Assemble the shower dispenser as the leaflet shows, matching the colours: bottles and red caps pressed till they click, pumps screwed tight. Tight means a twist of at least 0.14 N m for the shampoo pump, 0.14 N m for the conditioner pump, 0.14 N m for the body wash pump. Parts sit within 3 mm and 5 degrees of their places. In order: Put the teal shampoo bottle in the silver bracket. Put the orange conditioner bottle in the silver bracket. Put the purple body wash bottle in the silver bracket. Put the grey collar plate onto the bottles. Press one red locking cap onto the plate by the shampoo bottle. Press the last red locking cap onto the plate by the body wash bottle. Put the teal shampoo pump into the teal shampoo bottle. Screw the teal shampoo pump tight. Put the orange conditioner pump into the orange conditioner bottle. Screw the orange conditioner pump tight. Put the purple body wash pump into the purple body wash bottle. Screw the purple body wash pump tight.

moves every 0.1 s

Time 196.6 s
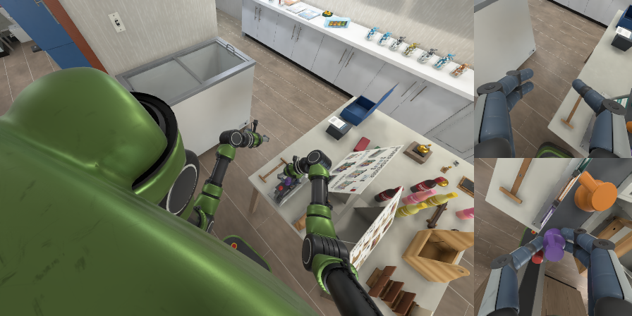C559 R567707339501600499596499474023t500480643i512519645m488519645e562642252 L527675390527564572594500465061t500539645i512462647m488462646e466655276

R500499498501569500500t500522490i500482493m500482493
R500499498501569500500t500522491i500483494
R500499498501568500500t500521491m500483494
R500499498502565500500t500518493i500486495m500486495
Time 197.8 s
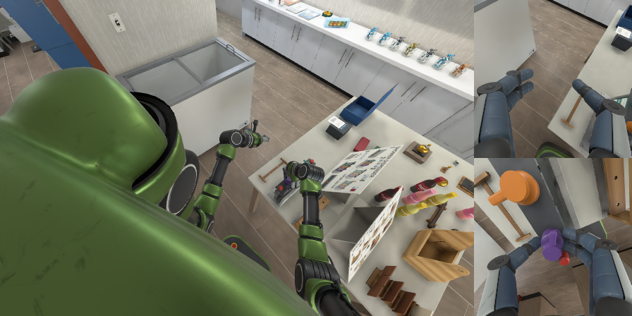C559 R567708339501600499540499408031t500475644i512523646m488523646e557649239 L527675390527564572594500465061t500539645i512462647m488462646e466655276

R499499499501433501500
R499498499501432501500
R500498499501432501500
R500498499500432501500t500498502i500502501m500502501
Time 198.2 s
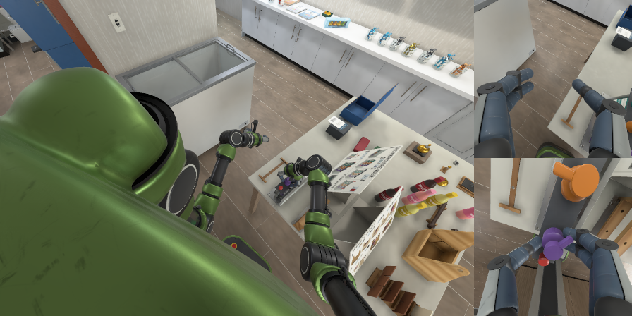C559 R567708339501600501594499467031t500475644i512523646m488523646e562644250 L527675390527564572594500465061t500539645i512462647m488462646e466655276

R500499499499432501500t500499501i500500501m500500501
R500499499499433501500t500498501i500501501m500501501
R500498498499448500500t500504500i500496500m500495500
R499498498499470500500i500495500
